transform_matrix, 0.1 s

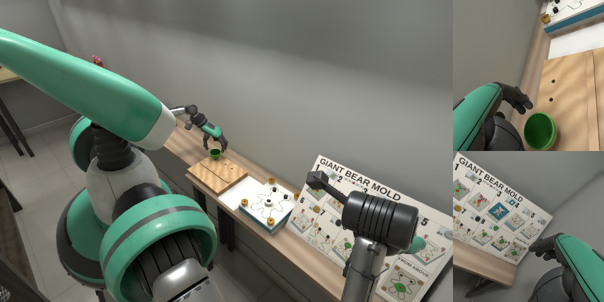R 338 -400 369, 0 0 -100, 100 0 0, 96, tips 15 -12 123, 21 106 124, 4 106 125, -13 107 122, -28 104 102. L 465 388 86, 0 0 -100, -71 70 0, 64, tips 15 -7 124, 23 -86 126, 7 -86 126, -10 -40 66, -22 -39 59. Base. Camera -12 -479 810, 42 68 -60, 83 -55 -3
right matrix: -0.001 1.000 0.001 0.338 1.000 0.001 0.001 -0.400 0.001 0.001 -1.000 0.369; gripper: 0.096; thumb: 0.015 -0.012 0.123; index: 0.021 0.106 0.124; middle: 0.004 0.106 0.125; ring: -0.013 0.107 0.122; little: -0.028 0.104 0.102
left matrix: -0.704 -0.710 0.001 0.465 -0.710 0.704 -0.001 0.388 0.000 -0.001 -1.000 0.086; gripper: 0.064; thumb: 0.015 -0.007 0.124; index: 0.023 -0.086 0.126; middle: 0.007 -0.086 0.126; ring: -0.010 -0.040 0.066; little: -0.022 -0.039 0.059
base: 0.000 0.000 0.000

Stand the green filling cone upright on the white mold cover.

left matrix: -0.704 -0.710 0.001 0.464 -0.710 0.704 -0.001 0.387 0.000 -0.001 -1.000 0.082; gripper: 0.063; thumb: 0.015 -0.008 0.124; little: -0.021 -0.040 0.058
